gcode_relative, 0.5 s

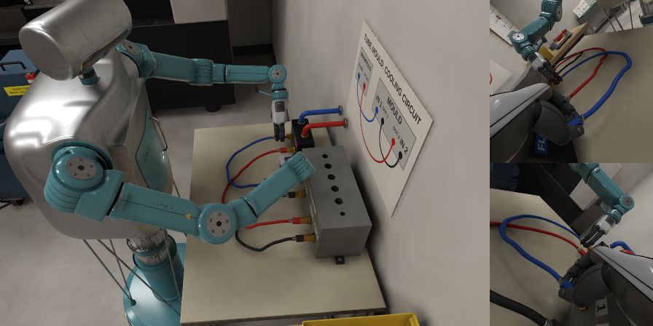R 517 36 60, 2 9 -100, -1 100 9, 12, tips 17 32 124, 22 59 126, 5 59 125. L 516 249 60, 2 -9 -100, 0 100 -9, 12, tips 16 -32 124, 21 -58 125, 4 -60 125. Base. Camera 395 -700 921, -1 69 -72, 100 -5 -6

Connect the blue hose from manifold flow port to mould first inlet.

T1 G91 G1 X15.2 Y-5.9 Z0.3 A0.0 B0.0 C0.0 S0.2
T1 M100 (thumb) 1.2 11.9 -9.3
T1 M100 (index) -0.7 -8.8 -6.0
T1 M100 (middle) -0.2 -5.7 -2.7
T2 G91 G1 X15.0 Y3.9 Z0.3 A0.3 B-0.2 C0.2 S0.1
T2 M100 (thumb) 1.6 -11.4 -9.1
T2 M100 (index) -0.4 8.9 -5.9
T2 M100 (middle) 0.5 4.7 -3.2
M100 (base) -0.3 0.0 0.0
